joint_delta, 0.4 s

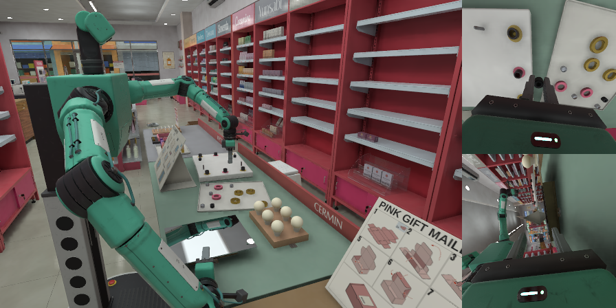R joints 49 71 -107 64 8 89 -57, 414 -483 69, 12 99 -10, 2 -10 -99, 55. L joints 95 38 -121 92 93 -61 45, 614 236 123, 0 -1 -100, -12 -99 1, 19. Torso joints 753. Base. Camera 371 -1176 618, 16 94 -30, 98 -18 -2

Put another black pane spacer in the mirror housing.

R499498500497501501499500 L476526518369544487339494 T501 B500500500
